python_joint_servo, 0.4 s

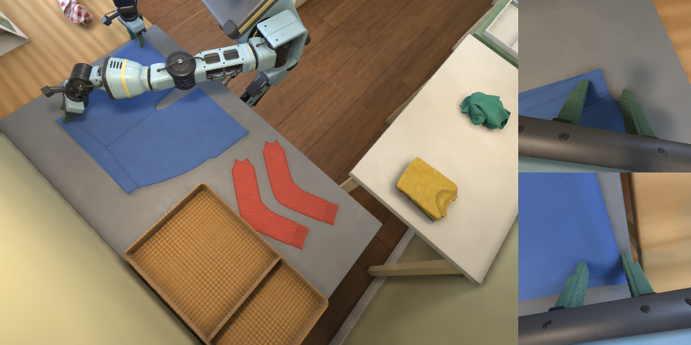R joints 126 49 -92 125 -90 88 -117, 430 -193 16, 0 1 -100, 21 -98 -1, 45. L joints 120 -10 -86 21 73 -52 17, 804 -3 22, 58 -17 -80, -30 -95 -1, 44. Torso joints 289. Base. Camera 666 783 1041, -30 -21 -93, -81 57 14
right.servo_j([2.202, 0.859, -1.604, 2.175, -1.562, 1.542, -2.041])
right.gripper.move(0.045)
left.servo_j([2.099, -0.173, -1.497, 0.370, 1.272, -0.912, 0.303])
left.gripper.move(0.044)
torso.move(0.289)
base.move(0.000, 0.000, 0.000)

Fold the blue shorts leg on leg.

right.servo_j([2.191, 0.857, -1.620, 2.172, -1.580, 1.526, -2.042])
left.servo_j([2.086, -0.205, -1.486, 0.300, 1.281, -0.893, 0.260])
torso.move(0.290)
